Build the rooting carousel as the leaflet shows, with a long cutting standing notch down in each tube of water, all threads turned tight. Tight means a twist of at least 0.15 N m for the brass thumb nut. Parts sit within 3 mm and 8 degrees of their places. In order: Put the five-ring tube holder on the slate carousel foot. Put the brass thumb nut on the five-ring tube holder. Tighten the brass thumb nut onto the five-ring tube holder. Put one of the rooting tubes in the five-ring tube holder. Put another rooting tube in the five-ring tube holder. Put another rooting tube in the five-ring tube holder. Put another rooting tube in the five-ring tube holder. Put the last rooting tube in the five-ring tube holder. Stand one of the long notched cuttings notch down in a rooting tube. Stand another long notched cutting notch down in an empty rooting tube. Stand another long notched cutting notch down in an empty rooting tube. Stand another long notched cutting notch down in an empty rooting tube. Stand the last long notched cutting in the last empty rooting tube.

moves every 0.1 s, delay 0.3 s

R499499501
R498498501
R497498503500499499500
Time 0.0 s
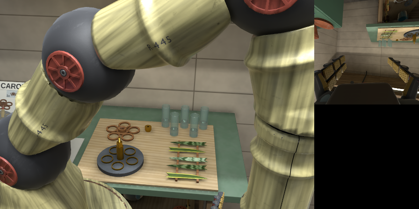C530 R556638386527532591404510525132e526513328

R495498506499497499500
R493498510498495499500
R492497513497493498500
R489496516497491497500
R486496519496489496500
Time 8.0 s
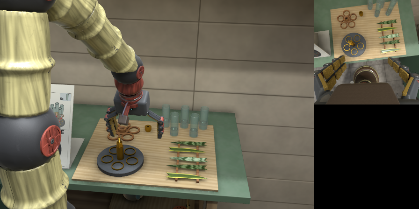C530 R487652470506594534598500482132e454522370

R500502499e500505500
hold
hold
R497503509499499500460
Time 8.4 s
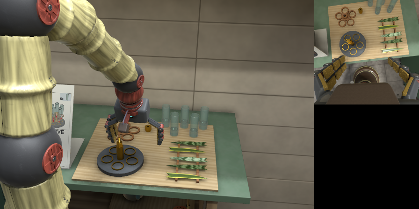C530 R487657470506594534598500482132e453530369

R493506520497499500460
R490511533495498500460
R488513541495498500500
R487515546495498501500
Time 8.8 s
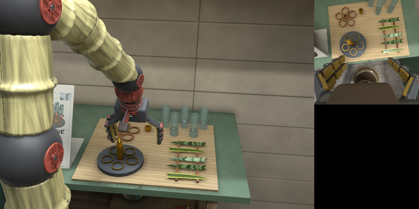C530 R486658472505594533599500483132e453530370

R486515547495497501460
R486515547494497501460
R485514548495497501460
R485514548495497501460
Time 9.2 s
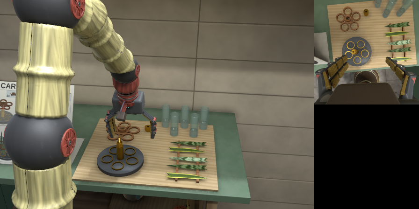C530 R481664490504597524599499485118e458533389

R485515548495497500460
R486515548494498500468
R485515548495498501500
R486515547495497501500
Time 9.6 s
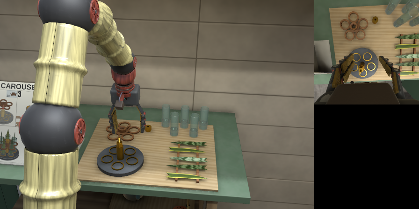C530 R476671510502599515599499490081e459542411

R486515546495497501500
R487515541496498501500
R489514534497498500500
R492512523498498500500
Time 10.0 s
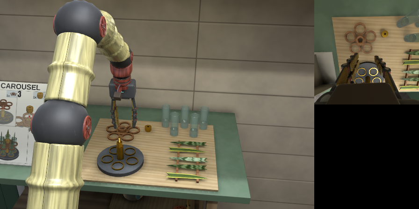C530 R471677530501600506600499493054e459556432

R495509514499499500500
R498504506
R499500502
hold
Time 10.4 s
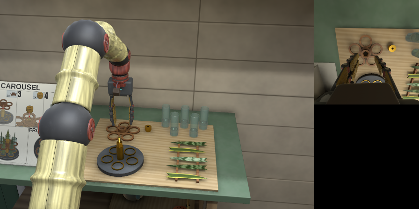C530 R467684544501600500600499496054e458570447

R499498498500500500500
hold
hold
R499510499
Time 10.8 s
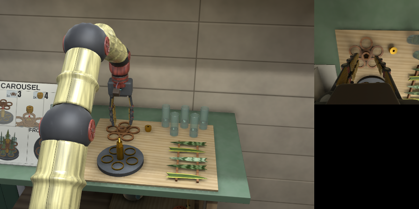C530 R467685545500600500600500496054e458573449

R499521499
R499523499
R499513499
R499504498
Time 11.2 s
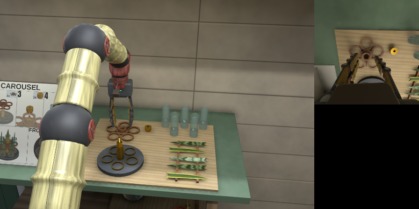C530 R467687545500600500600500496054e458573449

hold
hold
R499499499500500500460
R499499499500500500460
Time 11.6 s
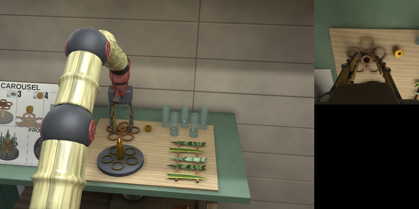C530 R467693545500600500600500496054e458576452

R500498499500500500460
hold
R500498498
R499498498500500500460
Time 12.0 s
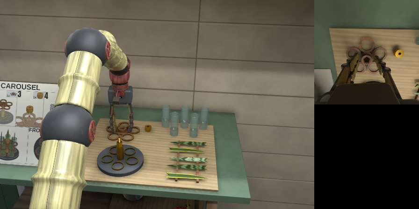C530 R466693545500600500600500496054e458577452

R499498499500500500460
R499498499
hold
hold
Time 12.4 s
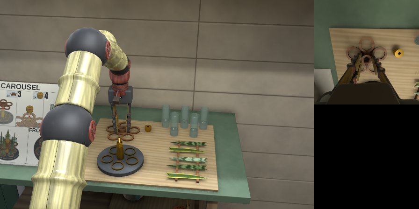C530 R467693545500600499600500496032e458577452

hold
hold
R500487499
R500475498500499500500
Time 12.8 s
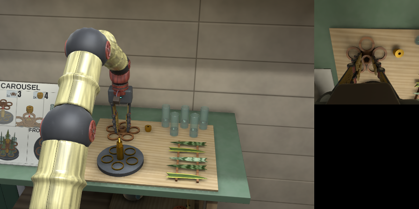C530 R467693545500600500600500496031e458577452

R500460494501494500500
R500455486500489500500
R501453476500486500500
R502458466499485500500
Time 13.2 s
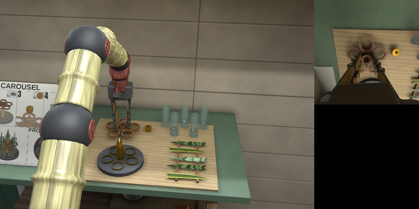C530 R467687545500600500600500497031e458575450

R503465457499484500500
R504471452499484500500
R504477449499485500500
R504481448499485500500
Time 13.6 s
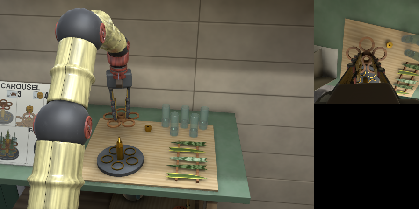C530 R467670534500600501598499517031e458562439

R503486448499485500500
R503489451499486500500
R503495458499488500500
R503501466499490500500
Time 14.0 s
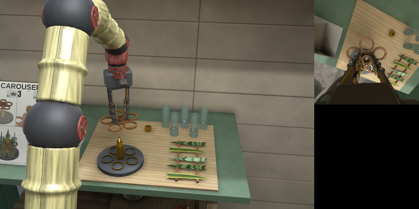C530 R469662514500600501592499538031e457548422

R501507478498493500500
R500509488499496500500
R500506495499498500500
hold
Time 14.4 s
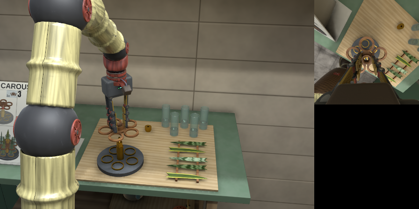C530 R470661498500600501585499553031e457541408

hold
R499498498
hold
hold
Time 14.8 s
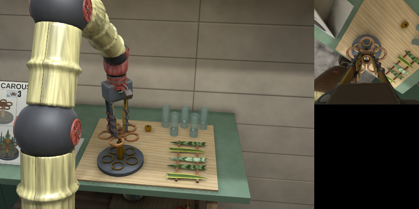C530 R470663497500600499583500555031e457541408

hold
R499499500
hold
hold
hold
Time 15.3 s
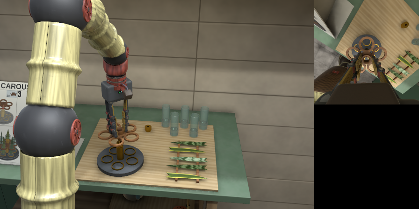C530 R469663497500600500583500555031e457540408

R499503498
R499508498500499499500
R499515499
R499517500
R500515499
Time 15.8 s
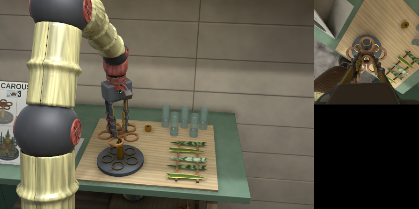C530 R469664497500600500583500555031e457541408

R500511498
R500509497
R500511497
R500515497
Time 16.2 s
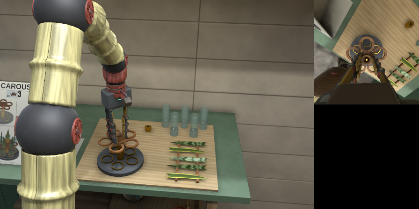C530 R469671497501600499583500556031e457543412

R500518497
hold
R500519497
hold
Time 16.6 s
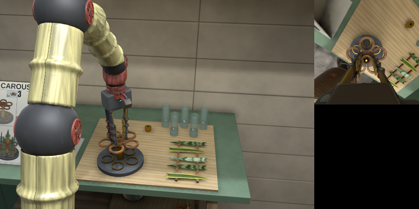C530 R469672497501600500583499556031e457543413

hold
R500513497
R500508497
R500503497
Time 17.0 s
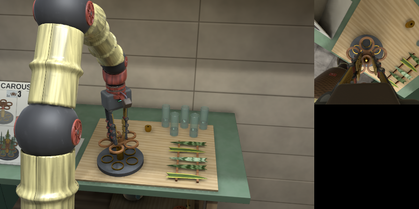C530 R469672497502600499583499556031e457544414

R500498497
R500497497
hold
hold
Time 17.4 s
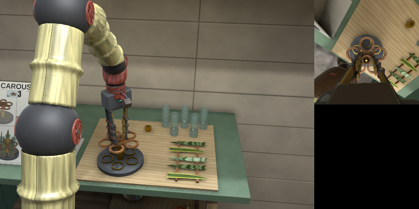C530 R469672497501600499583499556031e457544413

hold
hold
R500497498
hold
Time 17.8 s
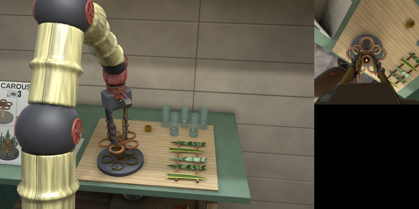C530 R469672497501600499583499556031e457543412

hold
R500498499
hold
hold
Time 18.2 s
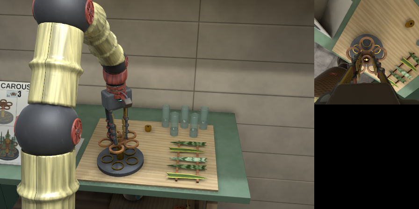C530 R469671497501600499583499556031e457543412

R500498498502500501500
R500497498503500502500
R500498498
R500500499
R500502499
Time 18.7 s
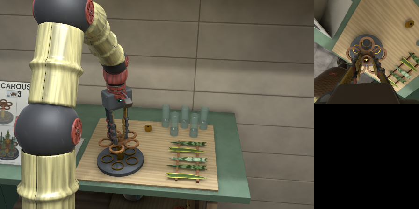C530 R469671497501600500583499556031e457542411

R500502499
R500502499
R500501498
R500500499
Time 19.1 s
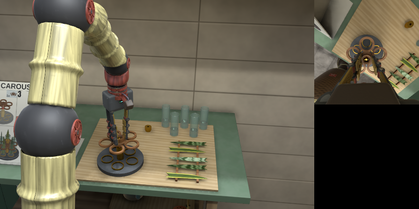C530 R470672497499600502583500556031e457542411

R500500499
hold
hold
hold
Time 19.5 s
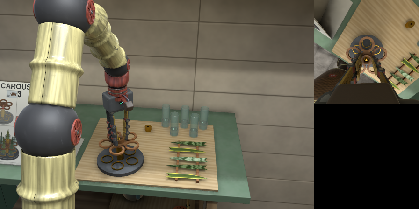C530 R470673497499600502583500556031e458542411

hold
R500499499
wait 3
R500502499
R500505499
R500507499
R500506499
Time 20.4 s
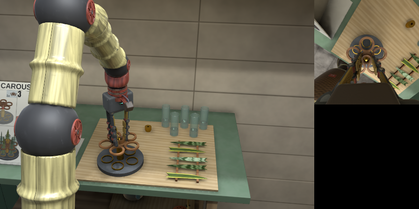C530 R470673497499600502583500556031e458543411

R500503499
hold
hold
R500499499500500500514
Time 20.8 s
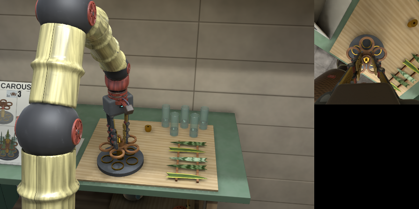C530 R470676497499600502583500556031e458544413

hold
hold
hold
hold
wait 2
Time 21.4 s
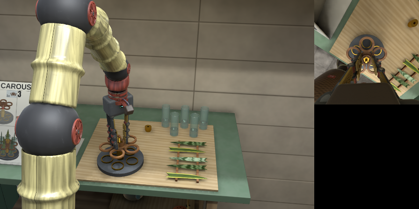C530 R470676497499600502583500556032e458544413

hold
R499493499
R499482499
R502471503500497500497
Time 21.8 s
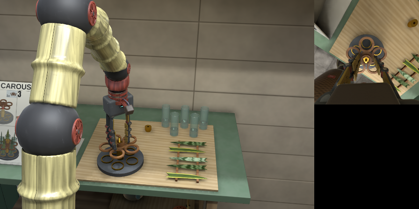C530 R470676497499600502583500556045e458544413

R505467511500492500500
R510475522500487500500
R514490532500483500500
R517504539500481500500
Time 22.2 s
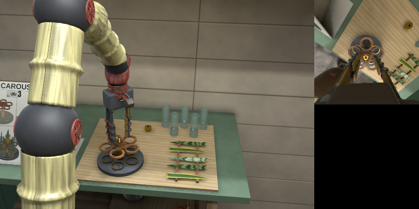C530 R470669498499600502581500558045e458542410

R518510540500480500500
R517512538500480500500
R517513537501480500500
R517513537501480499500
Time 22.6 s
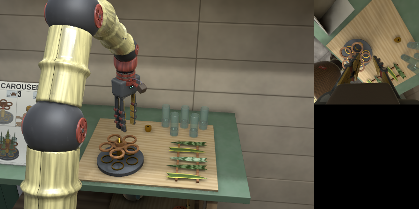C530 R476666511499600501565500576042e460546418

R517514538501480499500
R516515537501480499500
R516517537501480500500
R515518535501481500500
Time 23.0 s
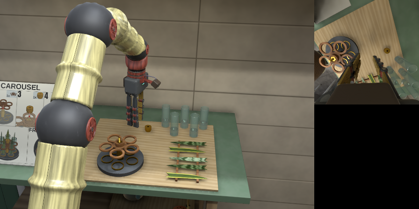C530 R484671527499600500541501591042e465557432

R514519532501482500500
R511519524502484499500
R507518515502488499500
R502512506502493499500
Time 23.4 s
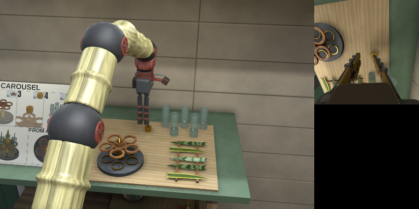C530 R491679543499600499514501599042e469571446

R500504501501497500500
R499499499
hold
hold
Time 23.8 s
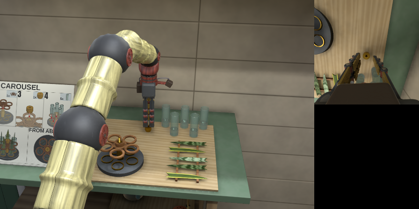C530 R494686549500600500499500600042e471581452

hold
hold
R499497498
hold
hold
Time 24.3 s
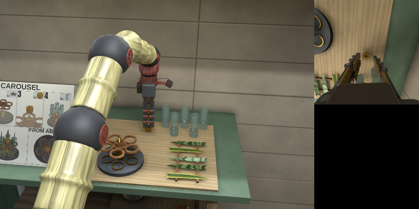C530 R494686549500600500499500600042e472581452

hold
R498509498
R498519498
R498521497
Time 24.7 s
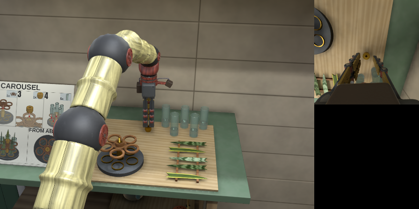C530 R494686549500600500499500600042e472581452

R499512499
R499504498
hold
hold
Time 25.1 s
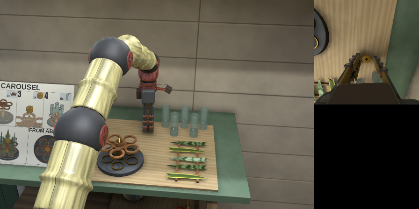C530 R493693548500600500499500600042e472583454

R499498499500500500460
R499498499500500500460
R499498499500500500460
hold
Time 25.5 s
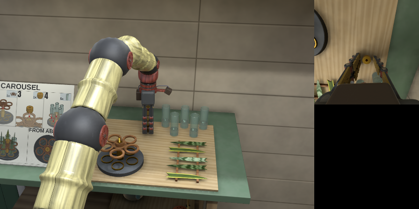C530 R493694548500600500499500600042e472583454

R500498498500500499462
hold
hold
hold
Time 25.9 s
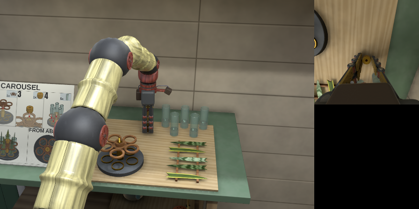C530 R493694548500600500499500600027e472584454

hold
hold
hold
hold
